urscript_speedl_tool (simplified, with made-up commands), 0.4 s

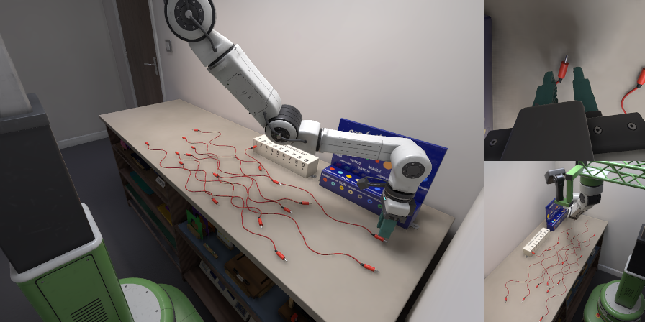R 416 532 532, 0 100 0, -35 0 -94, 25. Base. Camera 576, 0 50 87, 100 0 0

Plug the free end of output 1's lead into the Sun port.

speedl(in_tool([-0.012, -0.010, -0.001, 0.00, 0.00, 0.58]), a=5)
rq_move(187)
set_base([0.000, 0.000, 0.000])
